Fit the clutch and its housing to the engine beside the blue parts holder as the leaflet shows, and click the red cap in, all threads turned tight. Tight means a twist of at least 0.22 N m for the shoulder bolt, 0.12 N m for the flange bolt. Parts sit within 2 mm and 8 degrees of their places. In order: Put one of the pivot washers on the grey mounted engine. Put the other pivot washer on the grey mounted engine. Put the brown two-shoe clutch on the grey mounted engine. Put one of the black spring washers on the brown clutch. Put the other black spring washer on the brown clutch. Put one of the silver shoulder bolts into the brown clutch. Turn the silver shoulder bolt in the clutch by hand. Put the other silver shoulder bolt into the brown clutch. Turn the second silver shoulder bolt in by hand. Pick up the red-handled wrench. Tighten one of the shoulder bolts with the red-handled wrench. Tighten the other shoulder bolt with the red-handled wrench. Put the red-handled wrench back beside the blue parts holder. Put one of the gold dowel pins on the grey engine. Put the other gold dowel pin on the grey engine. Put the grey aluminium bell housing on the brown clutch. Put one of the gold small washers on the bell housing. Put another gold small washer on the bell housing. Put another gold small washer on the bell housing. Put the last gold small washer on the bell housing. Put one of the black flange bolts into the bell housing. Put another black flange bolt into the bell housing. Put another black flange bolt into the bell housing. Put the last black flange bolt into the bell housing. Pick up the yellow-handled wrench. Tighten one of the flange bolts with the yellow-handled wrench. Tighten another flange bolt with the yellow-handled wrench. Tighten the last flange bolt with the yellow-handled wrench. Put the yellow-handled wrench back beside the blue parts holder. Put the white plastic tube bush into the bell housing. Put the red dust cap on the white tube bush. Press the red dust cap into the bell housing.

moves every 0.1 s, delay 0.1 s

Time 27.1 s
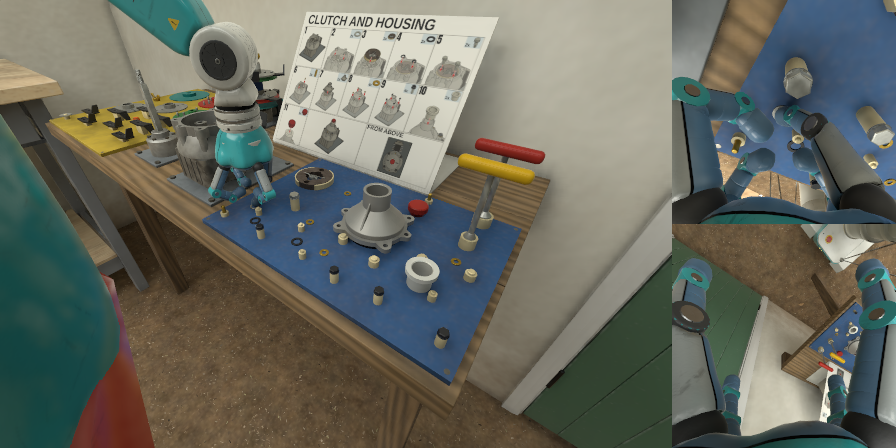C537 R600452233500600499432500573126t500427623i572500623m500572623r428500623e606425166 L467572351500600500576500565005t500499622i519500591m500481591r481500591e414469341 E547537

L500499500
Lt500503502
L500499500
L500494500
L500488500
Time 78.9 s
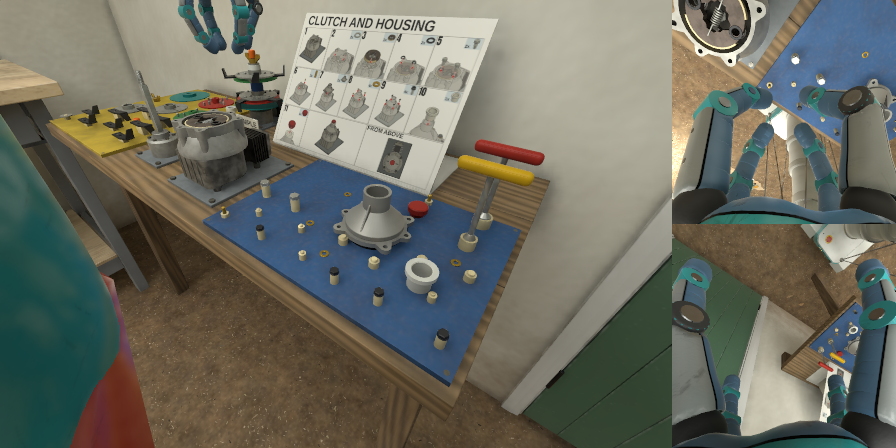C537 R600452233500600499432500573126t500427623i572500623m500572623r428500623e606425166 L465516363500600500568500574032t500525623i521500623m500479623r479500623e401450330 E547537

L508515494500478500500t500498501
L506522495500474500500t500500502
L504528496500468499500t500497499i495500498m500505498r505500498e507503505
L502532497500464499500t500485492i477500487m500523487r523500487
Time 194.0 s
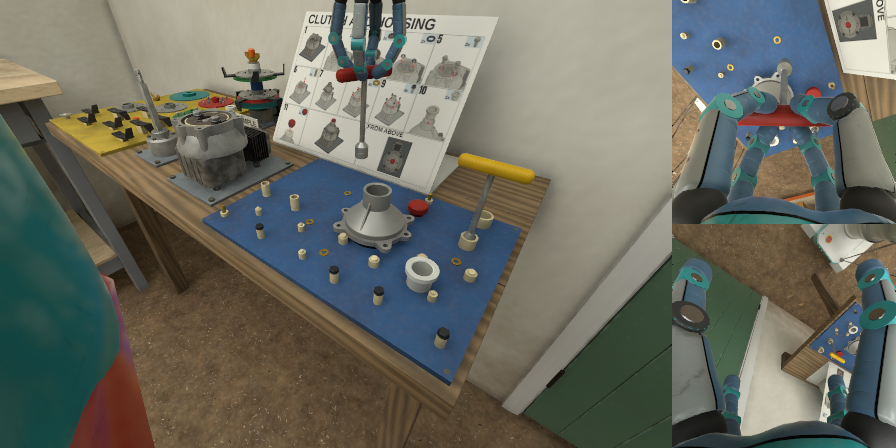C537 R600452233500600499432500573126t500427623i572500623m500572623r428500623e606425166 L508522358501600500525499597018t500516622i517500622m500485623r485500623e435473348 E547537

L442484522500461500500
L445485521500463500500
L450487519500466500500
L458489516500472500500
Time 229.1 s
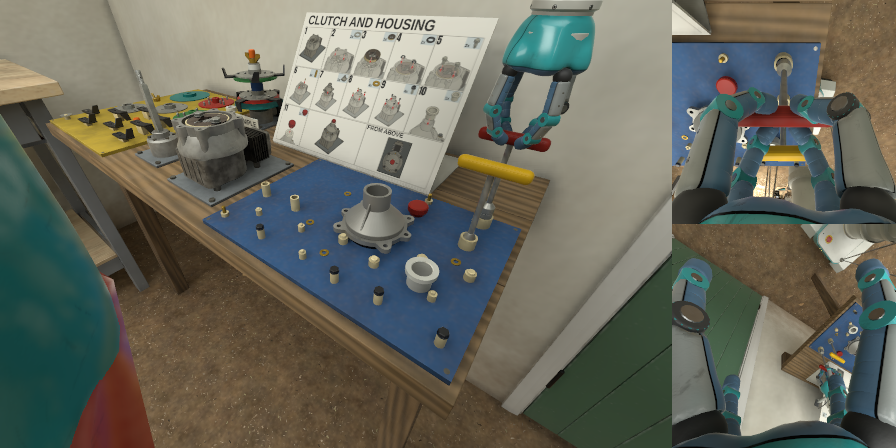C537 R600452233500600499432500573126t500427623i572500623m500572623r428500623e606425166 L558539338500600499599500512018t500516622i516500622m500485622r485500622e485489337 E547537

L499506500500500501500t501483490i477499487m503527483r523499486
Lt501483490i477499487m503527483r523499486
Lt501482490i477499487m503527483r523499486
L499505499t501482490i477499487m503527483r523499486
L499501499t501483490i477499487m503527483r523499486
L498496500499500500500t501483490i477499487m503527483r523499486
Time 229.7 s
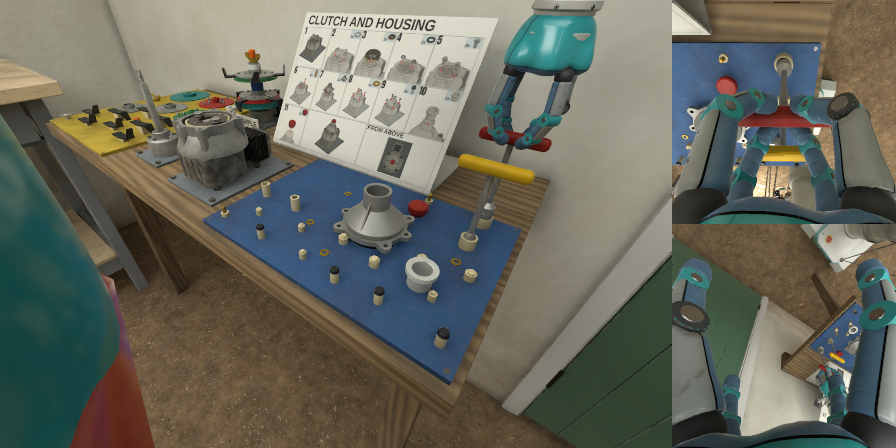C537 R600452233500600499432500573126t500427623i572500623m500572623r428500623e607425166 L558539338499600500599501513018t500516622i516500622m500485622r485500622e486489337 E547537

L493493503497500496500t501482490m503527482r523499486
L488491505494500492500t501482490i477499486m503527482r523499486
L485493507492500490500t501482490i477499486m503527482r523499486
L486495506493500490500t501482490i477499486m503527482r523499486
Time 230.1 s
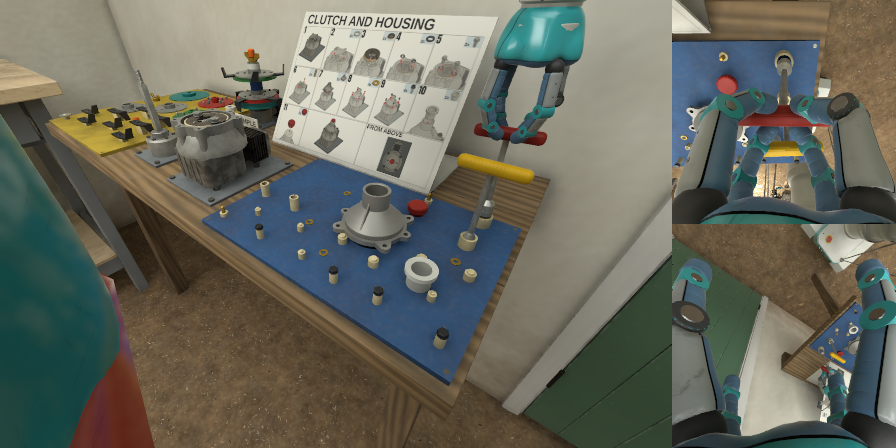C537 R600452233500600499432500573126t500427623i572500623m500572623r428500623e606425166 L556537339504600495599496513018t500516622i516500622m500484623r485500622e480489340 E547537

L492496504496500494500t501482490i477499486m503527482r523499486
L497497501t501482490i477499486m503527482r523499486
Lt501482490i477499486m503527482r523499486
Lt501482490i477499486m503527482r523499486
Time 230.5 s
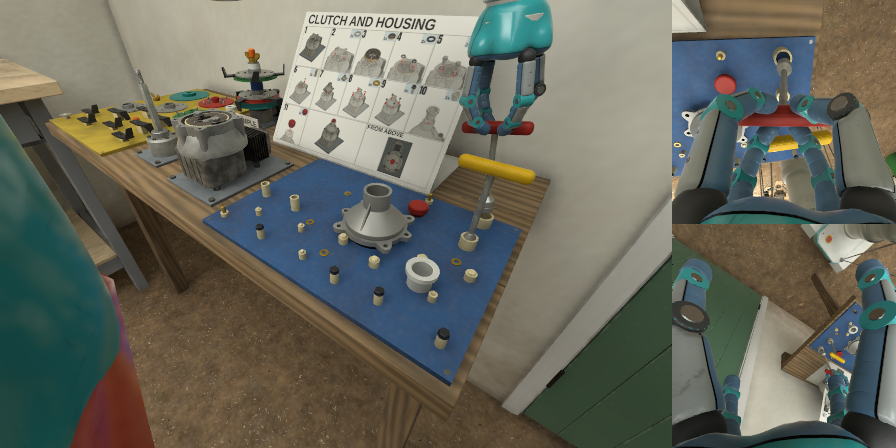C537 R600452233500600499432500573126t500427623i572500623m500572623r428500623e606425166 L553536340514598488598488513018t500516622i516500622m500484623r485500622e473491342 E547537

Lt501482490i477499486m503527482r523499486
Lt501482489i477499486m503527482r523499486
Lt501482489i477499486m503527482r523499486
L499499499t501482490i477499486m503527482r523499486
Lt501482490i477499486m503527482r523499486
L499499499t501482490i477499486m503527482r523499486
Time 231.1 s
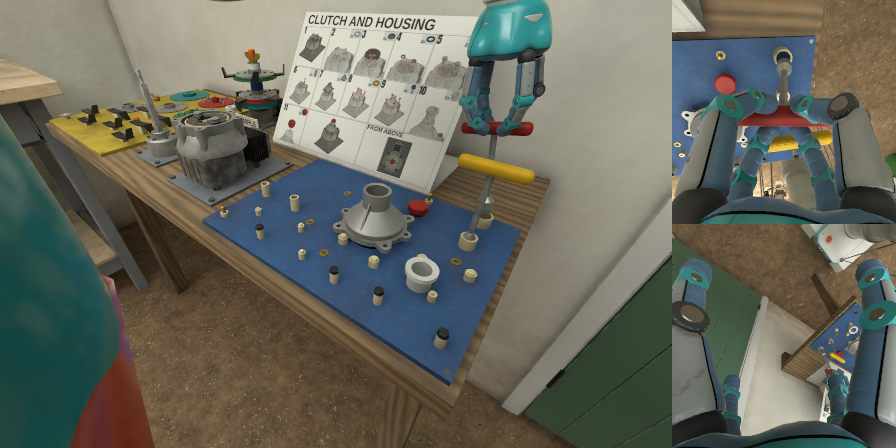C537 R600452233500600499432500573126t500427623i572500623m500572623r428500623e606425166 L553536340513598488598488513018t500516622i516500622m500484623r485500622e473491342 E547537

Lt501482490i477499486m503527482r523499486
Lt501482490i477499486m503527482r523499486
L501500500t501482489i477499486m503527482r523499486
L503502501t501482489i477499486m503527482r523499486
L504504501500500499500t501482489i477499486m503527482r523499486
L502505500t501482490i477499486m503527482r523499486
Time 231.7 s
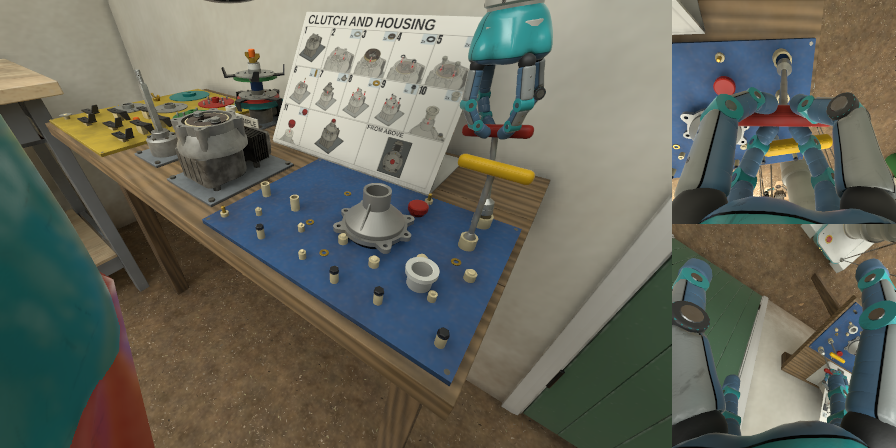C537 R600452233500600499432500573126t500427623i572500623m500572623r428500623e606425166 L554537341513598488598488513018t500516622i516500622m500484623r485500622e473491342 E547537

L500504499t501482490i477499486m504527482r523499486
L498501500t501482490i477499486m504527482r523499486
L498499501t501482490i477499486m504527482r523499486
L498499501501500501500t501482490i477499486m504527482r523499486
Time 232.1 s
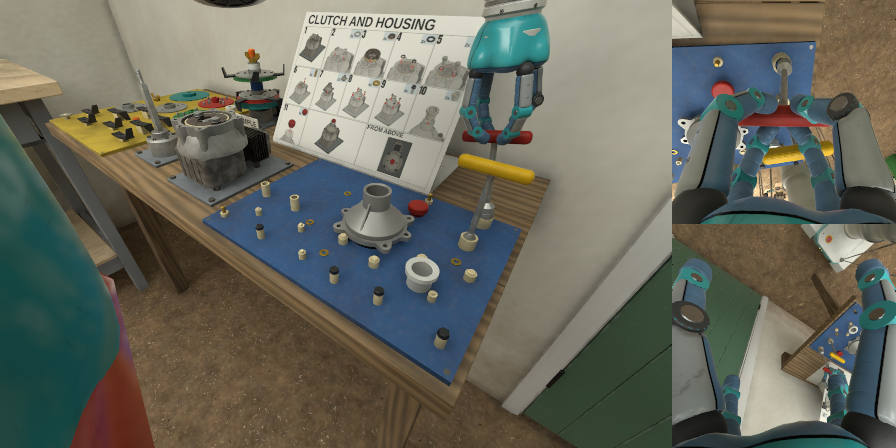C537 R600452233500600499432500573126t500427623i572500623m500572623r428500623e606425166 L554539341514598488598487513018t500516622i516500622m500484623r485500622e474492342 E547537

L499498500502500502500t501482490i477499486m504527482r523499486
L500498499502500503500t501482490i477499486m504527482r523499486
L501498498502500503500t501482490i477499486m504527482r523499486
L502499497503500504500t501482490i477499486m504527482r523499486
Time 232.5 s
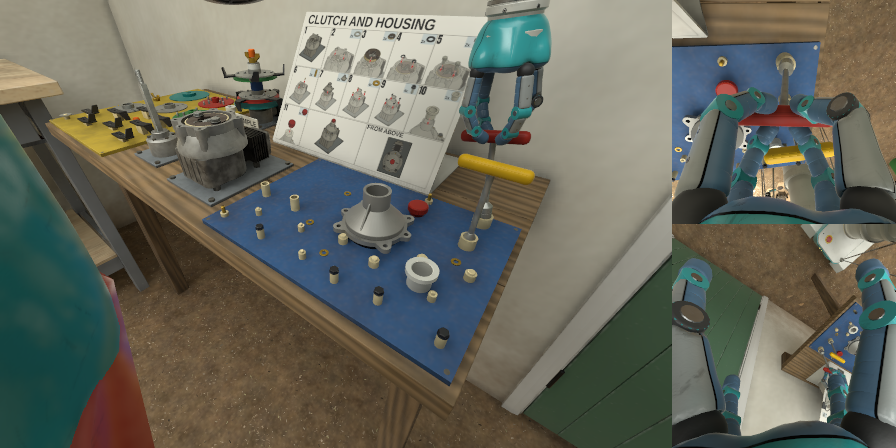C537 R600452233500600499432500573126t500427623i572500623m500572623r428500623e606425166 L554539341511599490599490513018t500516622i516500622m500484623r485500622e475492341 E547537

L503499497504500504500t501482490i477499486m504527482r523499486
L504499496504500504500t501482490i477499486m504527482r523499486
L505500495503500505500t501482490i477499486m504527482r523499486
L505500495504500505500t501482490i477499486m504527482r523499486
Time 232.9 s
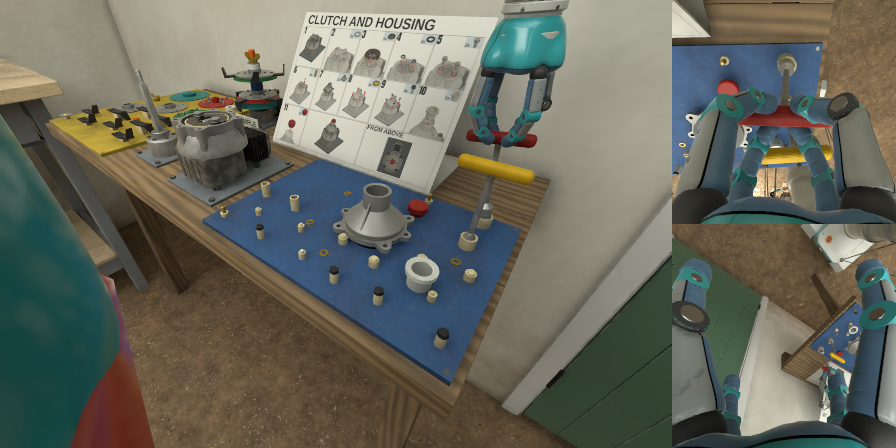C537 R600452233500600499432500573126t500427623i572500623m500572623r428500623e606425166 L555539340506600495599495512018t500516622i516500622m500484623r485500622e479490340 E547537

L505501494504500504500t501482490i477499486m504527482r523499486
L505501495503500504500t501482490i477499486m504527482r523499486
L504501495t501482489i477499486m504527482r523499486
L503501497t501482489i477499486m504527482r523499486
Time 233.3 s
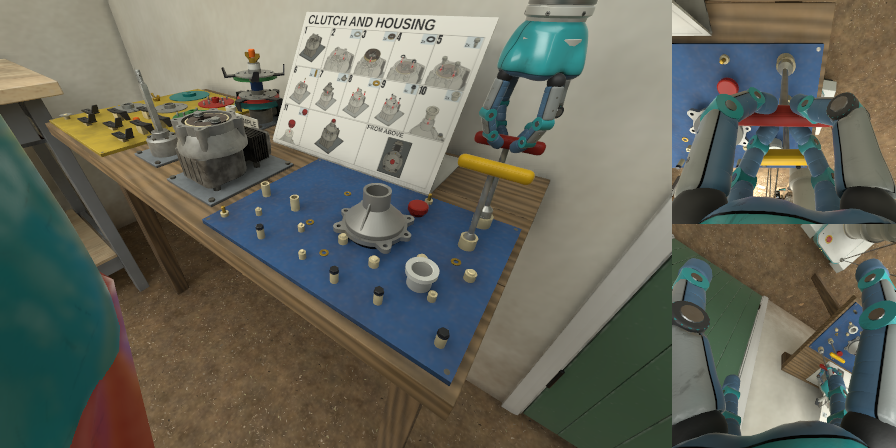C537 R600452233500600499432500573126t500427623i572500623m500572623r428500623e606425166 L558540338499600499599501512018t500516622i516500622m500484623r485500622e484489338 E547537

L502499498t501482490i477499486m504527482r523499486
Lt501482490i477499486m504527482r523499486
Lt501482490i477499486m504527482r523499486
Lt501482489i477499486m504527482r523499486
Lt501482489i477499486m504527482r523499486
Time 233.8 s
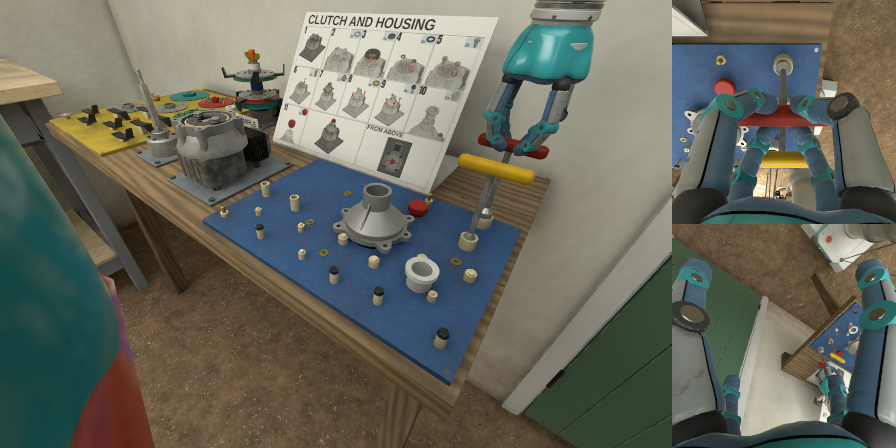C537 R600452233500600499432500573126t500427623i572500623m500572623r428500623e606425166 L558541338499600500599501512018t500516622i516500622m500484623r485500623e486489337 E547537

L499499499t501482489i477499486m504527482r523499486
Lt501482490i477499486m504527482r523499486
L499501499t501482490i477499486m504527482r523499486
L499503500t501482490i477499486m504527482r523499486
L499503499t501482489i477499486m504527482r523499486
L500502499t501482489i477499486m504527482r523499486
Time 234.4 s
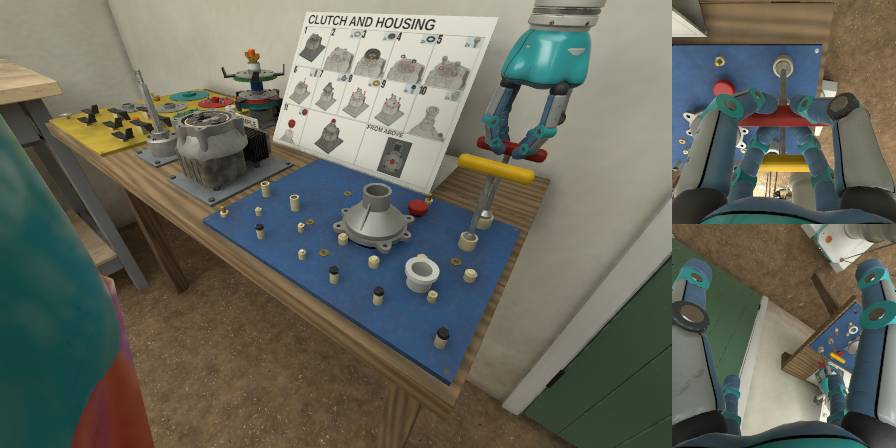C537 R600452233500600499432500573126t500427623i572500623m500572623r428500623e606425166 L558542338499600500599501512018t500516622i516500622m500484623r485500623e486490337 E547537

L500501499t501482489i477499486m504527482r523499486
Lt501482490i477499486m504527482r523499486
Lt501482490i477499486m504527482r523499486
Lt501482490i477499486m504527482r523499486
Lt501482490i477499487m504527482r523499486
Lt500491495i488499494m502515492r513499494
Lt500500499i499500500m500501500r501500500
Lt500501500i501500500m500499500r499500500
Lt500502500i502500500m500498500r498500500
Lt500503500i503500500m500497500r497500500
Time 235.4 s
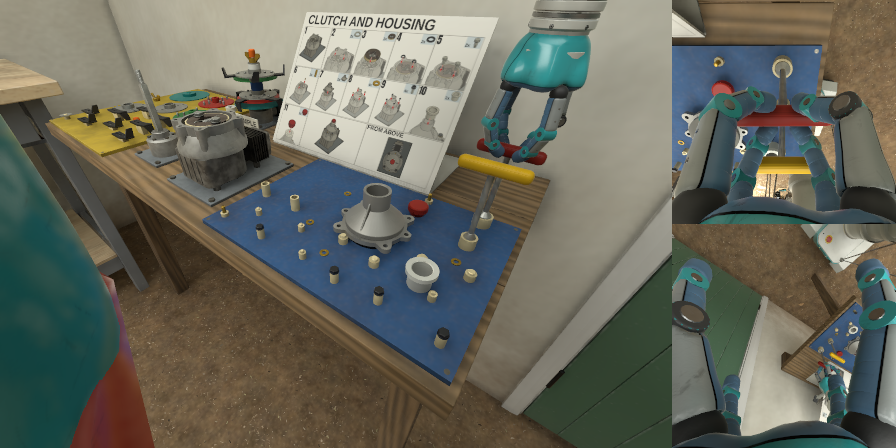C537 R600452233500600499432500573126t500427623i572500623m500572623r428500623e606425166 L559543338499600500599501512022t500518623i518500623m500483623r483500623e486490336 E547537

Lt500508500i508500500m500491500r491500500
Lt500510500i510500500m500489499r489500499
Lt500507500i507500500m500492500r492500500
Lt500502500m500497500r496500500
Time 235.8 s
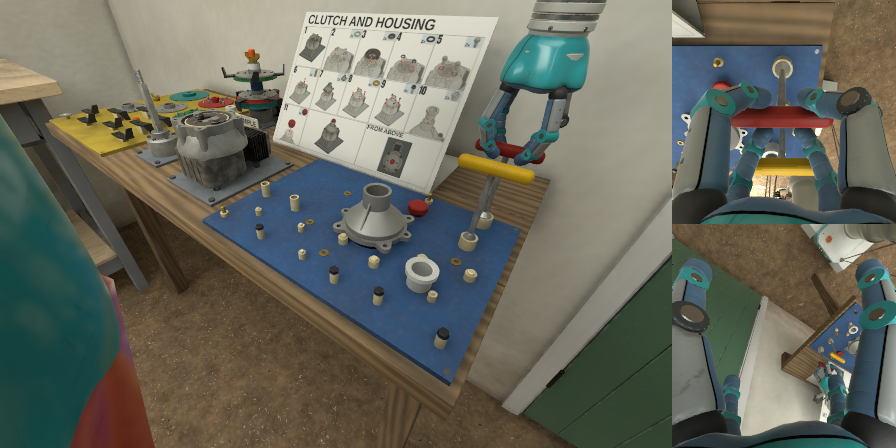C537 R600452233500600499432500573126t500427623i572500623m500572623r428500623e606425166 L559543337499600500599501512036t500525623i525500623m500476623r476500623e486490336 E547537

hold
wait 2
L499495500
L499491500
L499489499
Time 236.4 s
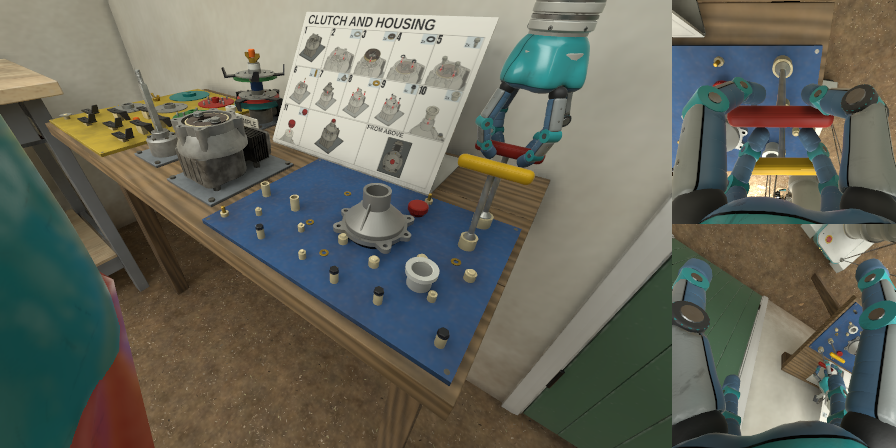C537 R600452233500600499432500573126t500427623i572500623m500572623r428500623e606425166 L558543338499600500599501512042t500527623i528500623m500472623r472500623e486490336 E547537

L499490499
L500490499
L500489499
L497488500
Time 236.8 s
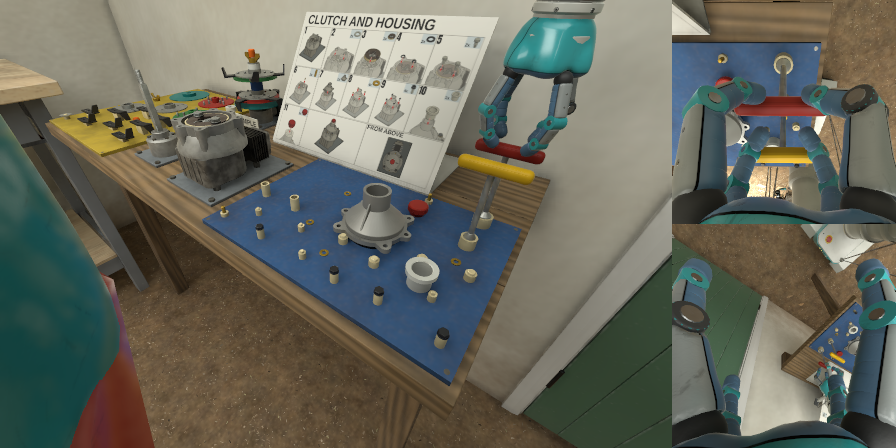C537 R600452233500600499432500573126t500427623i572500623m500572623r428500623e606425166 L558539338499600500599501512042t500527623i528500623m500472623r472500623e486488337 E547537

L492487500500499500500
L479489501
L467494501
L454501502
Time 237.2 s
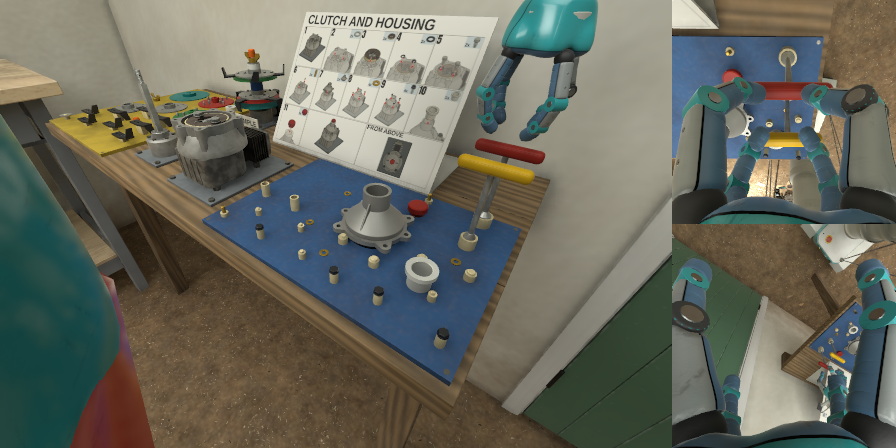C537 R600452233500600499432500573126t500427623i572500623m500572623r428500623e606425166 L554534338499600500599501513042t500527623i528500623m500472623r472500623e482487339 E547537

L448506503500499500500
L452508503
L461508501
L470507501
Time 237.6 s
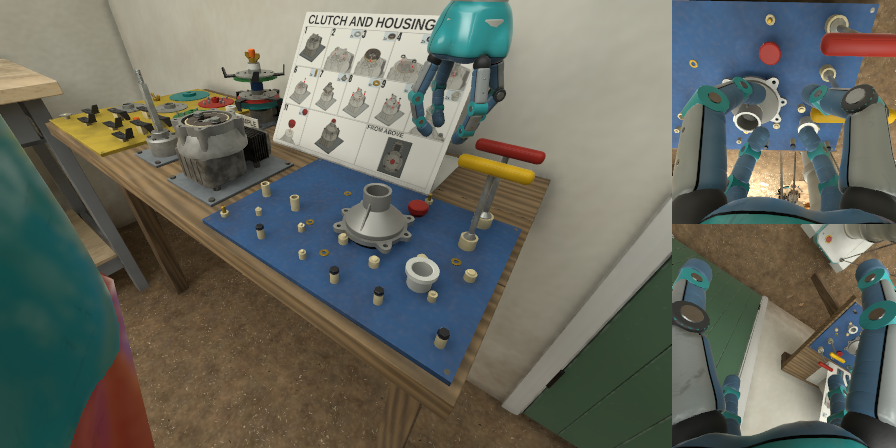C537 R600452233500600499432500573126t500427623i572500623m500572623r428500623e606425166 L535537339499600500599501514042t500527623i528500623m500472623r472500623e462489346 E547537

L473507501
L467508502
L459510502500499500500
L449513503
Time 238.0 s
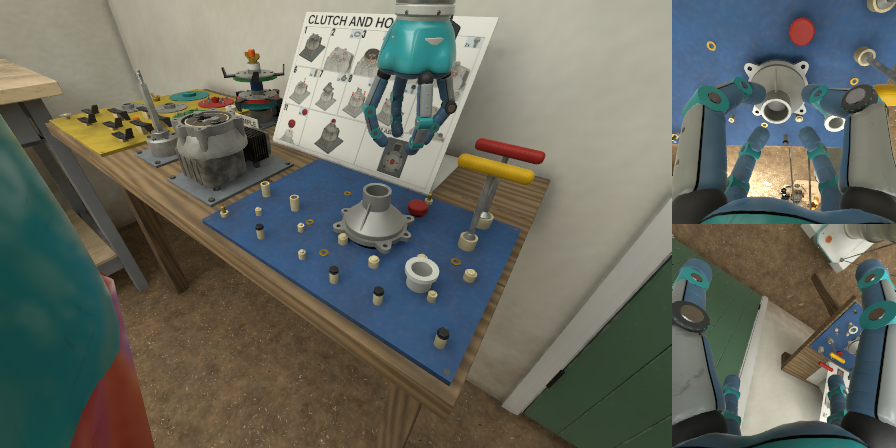C537 R600452233500600499432500573126t500427623i572500623m500572623r428500623e606425166 L521540340499600500599501514042t500527623i528500623m500472623r472500623e449489347 E547537

L444515503
L445515503
L450513502
L460510502500499500500
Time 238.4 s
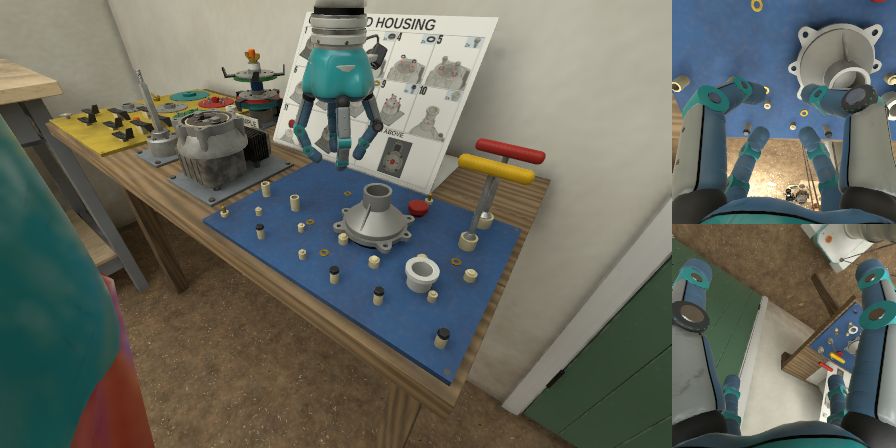C537 R600452233500600499432500573126t500427623i572500623m500572623r428500623e606425166 L499547341500600500599500515042t500527623i528500623m500472623r472500623e426486345 E547537

L469508502
L472507502
L469508502
L460510502
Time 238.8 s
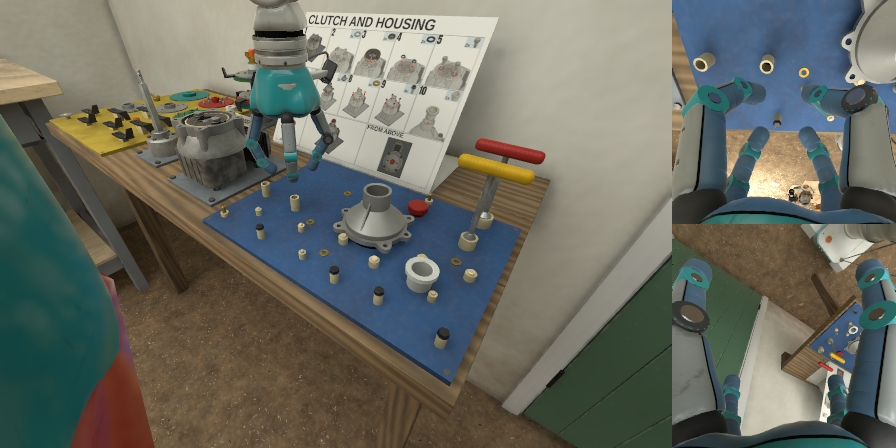C537 R600452233500600499432500573126t500427623i572500623m500572623r428500623e606425166 L484552342500600500599500516042t500527623i528500623m500472623r472500623e413480341 E547537

L452512502
L452512502
L458511502
L470507502500499500500
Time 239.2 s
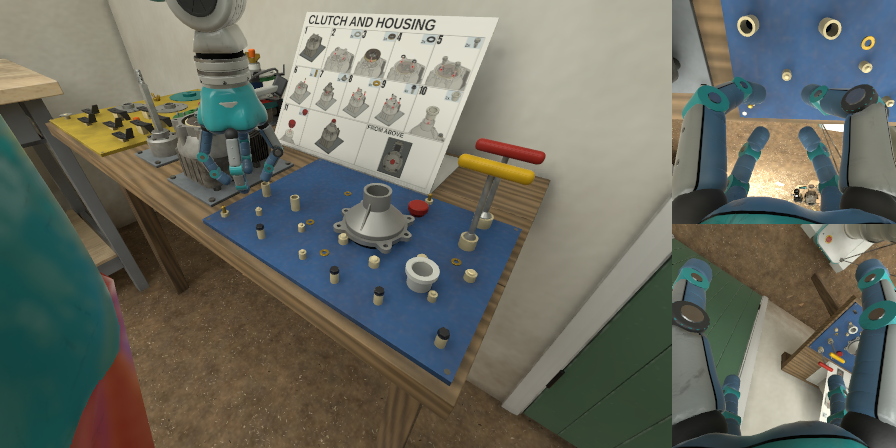C537 R600452233500600499432500573126t500427623i572500623m500572623r428500623e606425166 L466557343500600500599500517042t500527623i528500623m500472623r472500623e401469334 E547537

L482504501
L490502500
L495501500
hold
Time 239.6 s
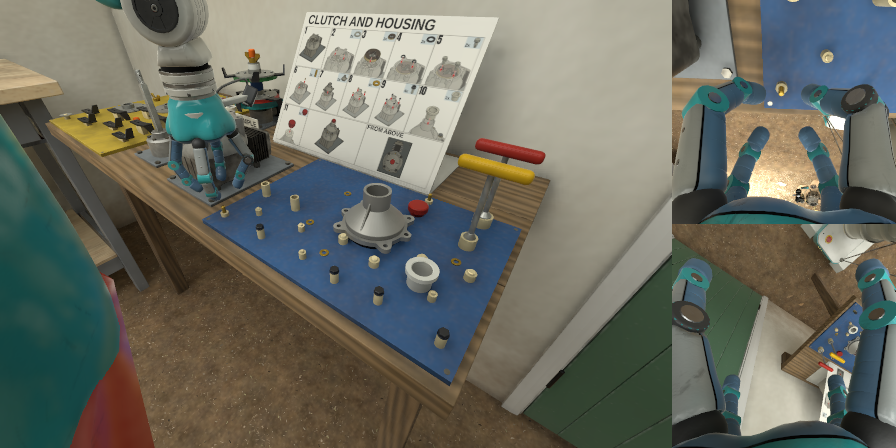C537 R600452233500600499432500573126t500427623i572500623m500572623r428500623e606425166 L456560344500600500598500518042t500527623i528500623m500472623r472500623e398464331 E547537

L499499500
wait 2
Lt500493500i492500500m500508500r508500500
Lt500489500i489500500m500511500r511500500
Lt500492500i491500500m500508500r508500500
